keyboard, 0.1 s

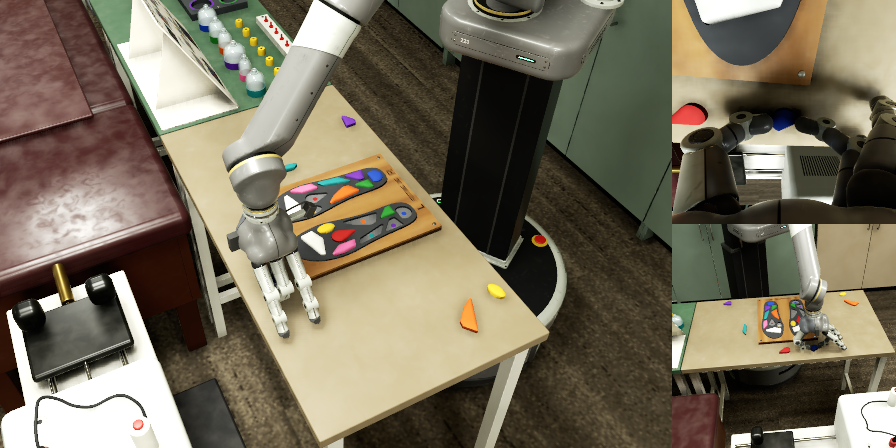R -126 977 792, 2 100 -5, 49 -6 -87, 27, tips 0 -26 158, 30 114 165, 0 24 160, -30 114 166. Base. Camera 986, 0 72 69, 100 1 0

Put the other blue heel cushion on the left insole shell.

> d2 r8 w1 x15 index 0 -1 1 ring 0 -2 1
